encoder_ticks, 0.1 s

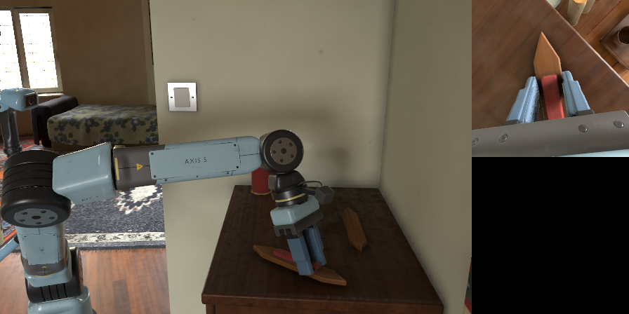R joints -112 -43 -92 85 -60 79 -126, 827 -242 24, 30 -22 -93, -58 -82 0, 35. Camera 769 -1008 467, -10 95 -29, 99 10 -1
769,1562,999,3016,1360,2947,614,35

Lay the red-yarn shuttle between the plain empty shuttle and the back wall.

763,1570,1005,2986,1370,2970,597,0
